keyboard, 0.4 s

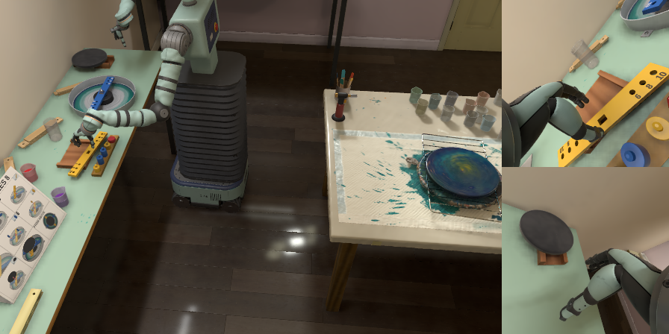R -707 1211 2178, 0 100 -1, -60 0 80, 81, tips 13 -10 103, 18 89 104, 3 90 105. L -725 1301 1441, 0 100 0, 97 0 -24, 51, tips 13 -8 105, 18 -71 105, 4 -71 105. Base. Camera 1376, 0 71 71, 100 0 0

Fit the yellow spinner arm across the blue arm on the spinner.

L> f5 x1
